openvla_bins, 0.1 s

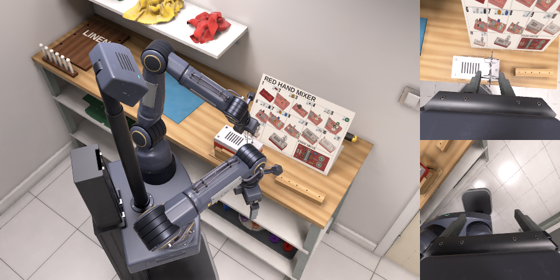R 115 190 1295, 2 61 79, 29 75 -59, 110. L 148 -42 1591, 27 28 92, 81 46 -38, 38. Base. Camera 1484, -2 -62 -79

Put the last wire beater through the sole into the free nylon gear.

128 128 128 128 128 128 255 128 129 129 128 128 128 75 128 128 128
